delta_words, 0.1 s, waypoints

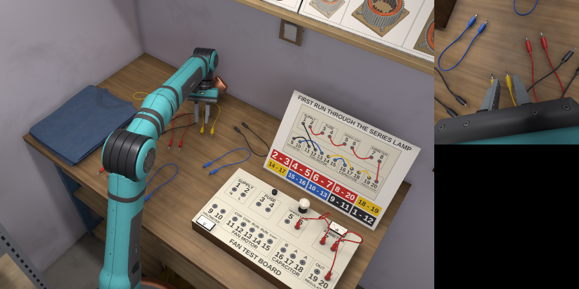R -65 1090 1085, -6 87 -49, -99 0 13, 27. Camera 1153, 0 75 66, 100 1 0

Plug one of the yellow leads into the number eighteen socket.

R left 1 down 6 away 2 tipaway 0
